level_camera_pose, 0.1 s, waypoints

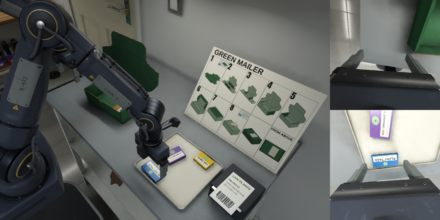R -36 659 450, 0 100 -1, 66 0 -75, 95. L -420 599 875, -1 100 0, 77 1 -64, 110. Base. Camera 711, 0 68 73, 100 -1 0
R491665363500600499566500425095 L395650469499600500577501436110 B500500500

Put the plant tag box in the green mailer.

R491672362499600500566501425095 L395650469500600501577500437110
